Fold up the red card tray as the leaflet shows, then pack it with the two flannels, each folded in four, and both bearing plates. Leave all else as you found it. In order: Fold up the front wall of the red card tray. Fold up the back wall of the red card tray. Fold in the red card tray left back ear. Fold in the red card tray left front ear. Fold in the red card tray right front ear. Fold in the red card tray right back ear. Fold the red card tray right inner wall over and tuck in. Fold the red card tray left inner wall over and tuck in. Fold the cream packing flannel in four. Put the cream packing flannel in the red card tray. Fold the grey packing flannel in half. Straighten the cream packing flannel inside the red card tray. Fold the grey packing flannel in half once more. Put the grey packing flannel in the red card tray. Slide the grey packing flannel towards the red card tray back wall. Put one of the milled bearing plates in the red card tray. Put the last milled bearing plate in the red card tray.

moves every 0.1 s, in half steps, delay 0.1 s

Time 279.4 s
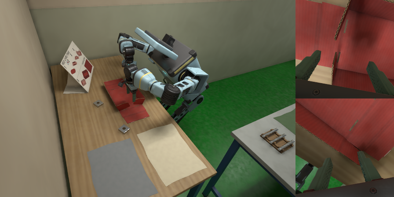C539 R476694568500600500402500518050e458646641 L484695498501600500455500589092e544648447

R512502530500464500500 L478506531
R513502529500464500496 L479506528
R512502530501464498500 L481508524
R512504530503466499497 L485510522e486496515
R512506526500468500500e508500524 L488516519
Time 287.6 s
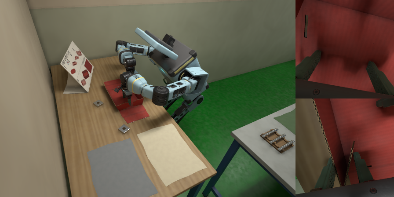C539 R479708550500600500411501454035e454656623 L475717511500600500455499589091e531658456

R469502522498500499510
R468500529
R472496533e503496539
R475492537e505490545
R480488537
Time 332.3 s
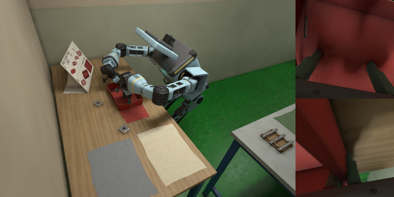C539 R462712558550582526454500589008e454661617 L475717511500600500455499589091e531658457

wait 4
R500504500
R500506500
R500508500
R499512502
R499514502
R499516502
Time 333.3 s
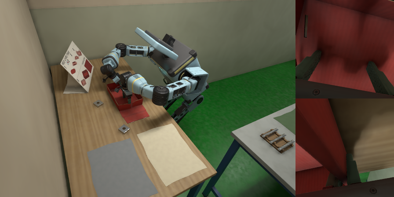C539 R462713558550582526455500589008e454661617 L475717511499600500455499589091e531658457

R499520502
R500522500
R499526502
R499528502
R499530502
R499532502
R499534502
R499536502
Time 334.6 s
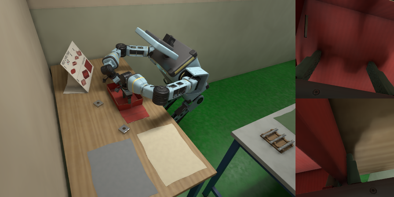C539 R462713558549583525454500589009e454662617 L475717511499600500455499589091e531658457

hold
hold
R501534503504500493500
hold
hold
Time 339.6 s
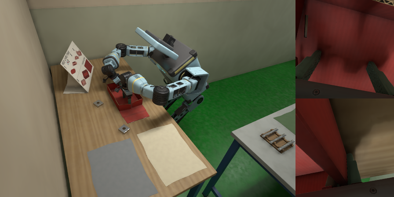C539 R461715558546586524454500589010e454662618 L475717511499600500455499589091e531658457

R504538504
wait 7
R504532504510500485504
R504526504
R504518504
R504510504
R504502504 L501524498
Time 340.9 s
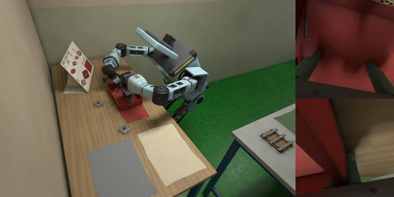C539 R461715557545586524454500589009e454662618 L475717511499600500455499589091e531658457

R504494504508500484510
R504490504507500486507
R504488502
R501490498
R499492497
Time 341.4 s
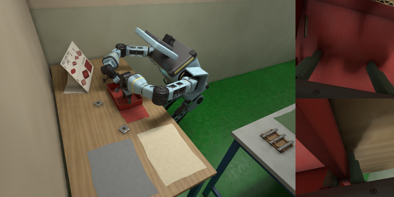C539 R462713558550583526454500589017e454662617 L475717511500600500455499589091e531658457

R499494497e501490494
R499496497
L501522498
hold
hold
hold
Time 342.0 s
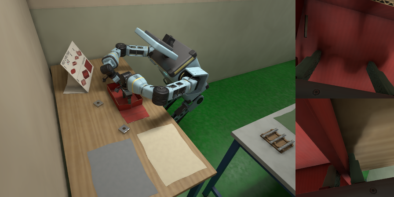C539 R462711558551582526454500589017e454661616 L475717511500600500455499589091e531658456

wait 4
R500504500
hold
hold
hold
R496490498 L501510498
R495478497498502504500 L501498498
R495470497496502507500 L501482498
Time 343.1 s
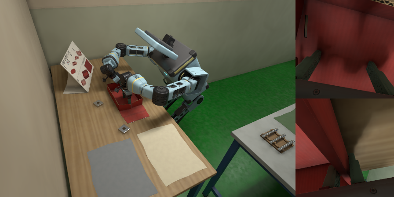C539 R462710558551582526454500589017e454659617 L475717511500600501455500589091e531658456

R496468500496500507500 L501464498
R495468497496500507500 L501456498
R493470496496500509500 L501456498
R494472495494500513500 L502454496
R494472495493500514500 L506452492498500499497
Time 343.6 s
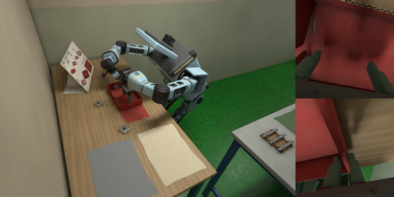C539 R460701557544587522454500589017e455654619 L475707510500600500455500589092e532653456

R494476495492500516500 L512450479
R493480492491500518503 L519452467500500500500
R492484489491500518500 L521466457e537480471
R494488486489500517513 L527484451502500501495
R495492478488500519500e504480504 L529498445
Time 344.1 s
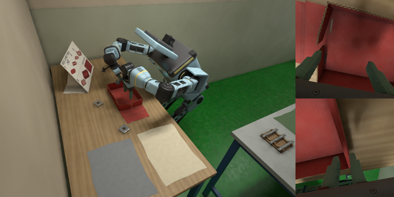C539 R459696555530594516455500589020e455650621 L479695503500600500455500589089e537648452

R499494470490500520518e505480494 L529500441504500502500
R504494464490500520500e505482485 L533500438505500503500
R506498461490500520527 L534502436506500501496
R510502453488500519500 L532502440504500500500
R513512451489500517526 L530504444502500501500
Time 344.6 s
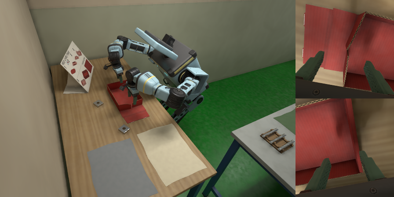C539 R459694547512599507455500589064e457645619 L488695487498600504455496589080e552650441

R517522453493500514500 L528512447502500501500
R515532461495500511500 L528526452
R510536476 L522536460
R505538489e499510493 L517542470
R502540496 L512542481e520512492
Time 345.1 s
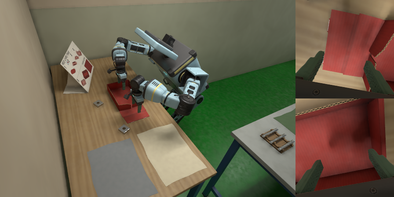C539 R462700535501600501455500589090e457646611 L495700473497600506455494589080e565655434

R501540498 L506540487
R500540500 L502538492
R500540500 L503540495
R500534500 L502534496
R500530500 L501528498
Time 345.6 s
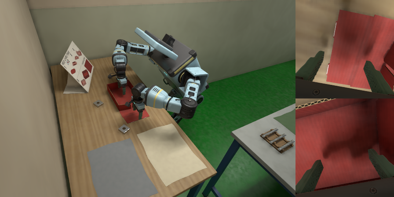C539 R463712535501600501455500589090e456652610 L497712469498600505455494589080e568660432

R500518500 L500516500
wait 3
R500500500
hold
R502498501
hold
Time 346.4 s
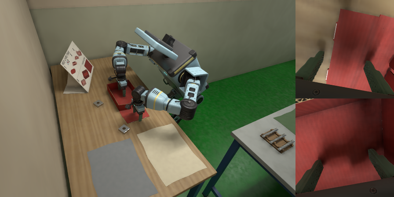C539 R463715535501600501455500589090e456653610 L497715469498600506455494589080e568661432

hold
hold
R500504500
R500508500
R500512500
R500514500
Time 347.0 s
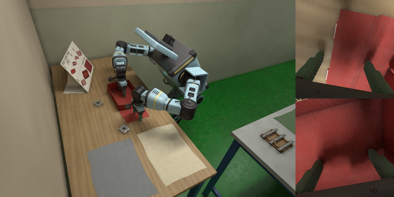C539 R463716535501600501455500589090e456653610 L497715469498600506455494589080e568661432

R500514500
R502516501
R502520501 L500502500
hold
hold
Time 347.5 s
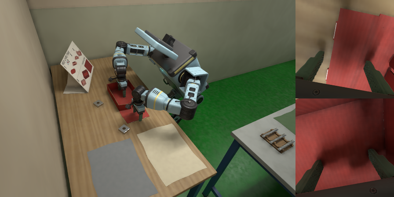C539 R463717535500600500455500589090e456654610 L497715469498600505455494589080e568661432

hold
R502522501 L497502501
L496506503
L496510504
L496510503
L496506503
L497506501
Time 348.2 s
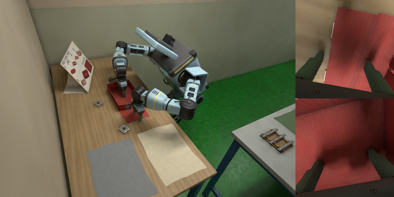C539 R463717535500600500455500589090e456654610 L497717470498600505455494589080e567662433

L498506499
L498502499
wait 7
L497500501
L496500503
L496500503
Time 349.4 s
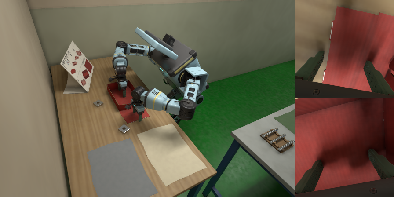C539 R463717535500600500455500589090e456654610 L497717471498600505455494589080e567662433

L496502503
L496502503
hold
L497500501
L496500503
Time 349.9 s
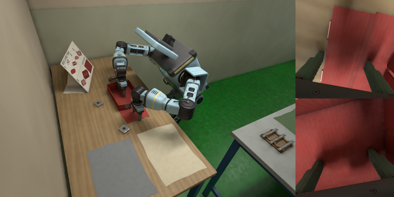C539 R463717535500600500455500589090e456654610 L496717471498600505455494589080e566662433

L496502503
L496502503
L496502503
hold
L496500503
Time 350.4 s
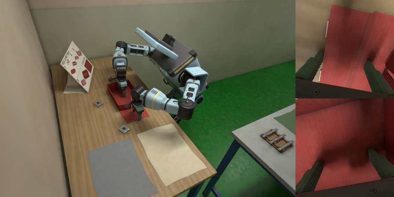C539 R463717535500600500455500589090e456654610 L496717472498600505455494589080e565662433

L496500504
L495502506
L498502499
hold
hold
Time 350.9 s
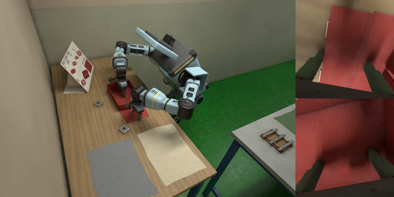C539 R463717535500600500455500589090e456654610 L496717472498600505455495589080e565662433

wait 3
L497500501
L496500503
L496498503
L496496503
L496492503
L496488504
L496488504
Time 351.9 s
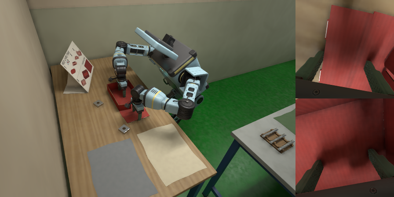C539 R463717535500600500455500589090e456654610 L496715472498600505455495589081e565661433

L495486506
L494486508
L494486508
L493488510
L493490510
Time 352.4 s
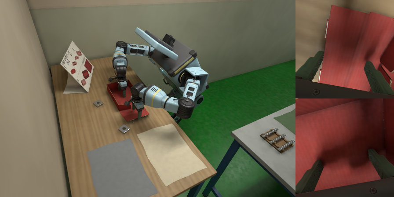C539 R463717535500600500455500589090e456654610 L495712473498600505455495589081e564660434

hold
L494500508
hold
hold
hold
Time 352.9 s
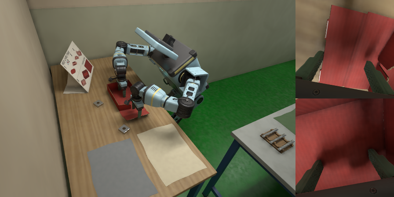C539 R463717535500600500455500589090e456654610 L495711473498600504454496589081e564659434

L493494510
L491488513
L490486515
L489486517
L488486519
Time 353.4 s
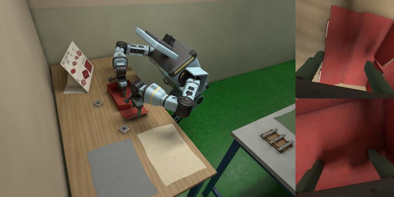C539 R463717535500600500455500589090e456654610 L494707475498600504454496589081e562658435

L488488519
L489490517
L490494515
L492498512
L495504506
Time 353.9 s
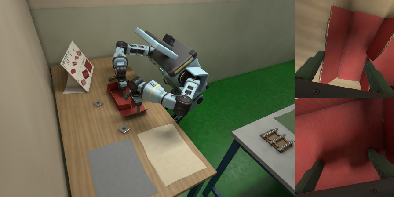C539 R463717535500600500455500589090e456654610 L493704478498600504454495589081e560657436

L499510497
L503516490
L504522487
L504524487
L505524485
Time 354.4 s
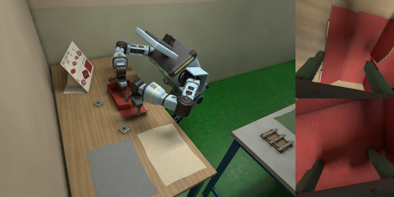C539 R463717535500600500455500589090e456654610 L494707475498600505455495589080e563659435

L505522485
L504516487
L506508487
hold
hold
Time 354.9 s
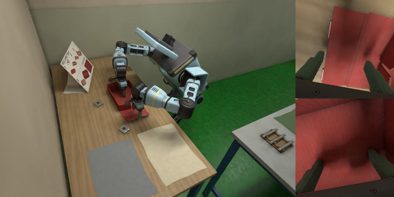C539 R463717535500600500455500589090e456654610 L496711472497600505455494589080e566660433

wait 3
L497502496
hold
hold
L498502499
hold
L498502499500500500497
L501500494
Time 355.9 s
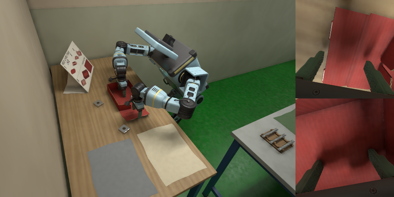C539 R463717535500600500455500589090e456654610 L496711472497600505455494589077e566661433

L504498488498500499494
L505496485e507490499
L506494483498498499492
L508494479
L510498476498500499490
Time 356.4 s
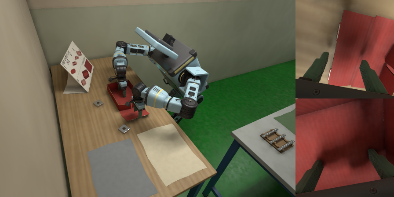C539 R463717535500600500455500589090e456654610 L497709468498600504454495589063e568659433

L510498476
L511498474498500499487
L512498472496500498500
L511500474496500498485
L511508474496500498500
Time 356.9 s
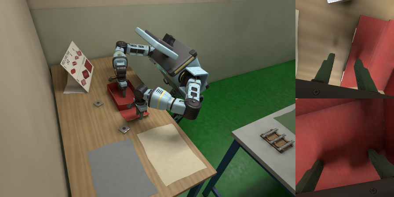C539 R463717535500600500455500589090e456654610 L501709461499600502454498589033e573659431

L510514476496500498496
L507520486
L504522493
L499524497
L498522499
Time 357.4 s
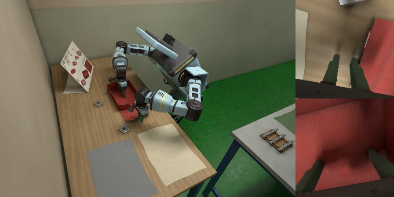C539 R463717535500600500455500589090e456654610 L503713457499600500454500589022e576662430

L498520499
L498516499
L497510501
hold
hold
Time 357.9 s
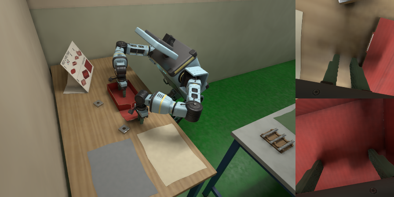C539 R463717535500600500455500589090e456654610 L503717457499600500454500589022e576663430

hold
L495502506
L492504512
L494504508
L496498503
L496484504
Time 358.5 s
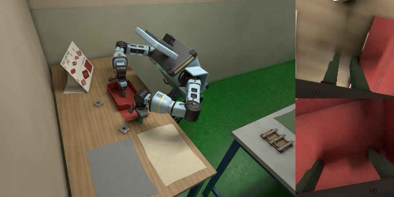C539 R463717535500600500455500589090e456654610 L502717459499600500454500589022e574663431

L493470510e489480504
L488462514
L488458516500500500503
L486458520
L484462523500500500503
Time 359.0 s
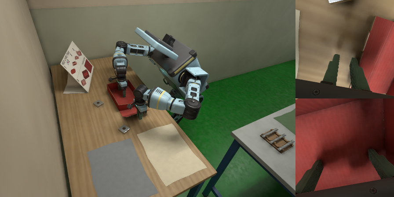C539 R463717535500600500455500589090e456654610 L500708462500600500454500589024e571658432

L483462525
L482464527500500500503
L480466530
L480470530
L487482518
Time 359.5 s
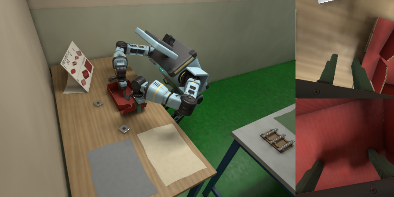C539 R463717535500600500455500589090e456654610 L497698469500600500455500589029e565654434

hold
hold
hold
L491490518503498495505
L486480533505498489509e464484518
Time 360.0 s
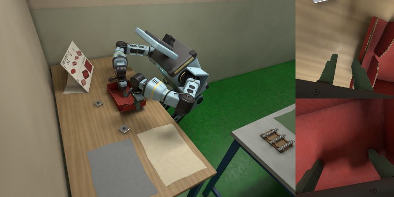C539 R463717535500600500455500589090e456654610 L495696472500600500454500589030e561653436

L484478541508500484500e457480523
L487482540512500481504
L489488544513500478500
L491492545512500475504e454492529
L492498543512502475500e455488531
